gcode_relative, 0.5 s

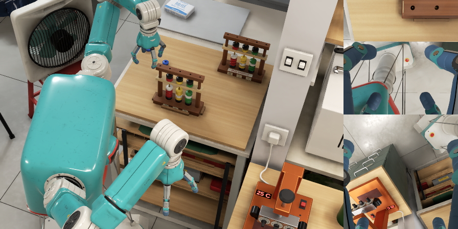R 349 -297 1197, 0 0 -100, 0 100 0, 126, tips 0 -73 123, 72 0 123, 0 72 123, -72 0 123. L 242 350 1053, -1 0 -100, 89 46 0, 76, tips 0 44 123, 45 0 123, 0 -45 123, -45 0 123. Base. Camera 371 -1029 2349, -2 65 -76, 100 6 3

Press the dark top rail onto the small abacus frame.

M2
